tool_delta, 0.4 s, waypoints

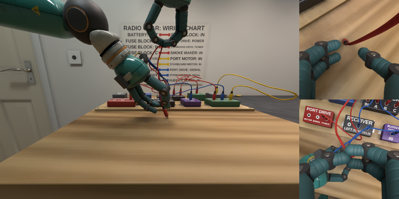R 38 -87 315, -14 90 41, 96 2 28, 0, tips 0 -7 129, 12 3 130, -12 3 131. L 28 76 271, 62 75 23, 66 -33 -68, 26, tips 0 23 145, 12 -21 146, -12 -21 147. Base. Head 0 13. Camera 125, 0 22 98, 100 0 0

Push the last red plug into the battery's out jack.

R500500500t500504497i500498498m500496498 L501495523504503504501t500500500i500500500m500501500 B500500500
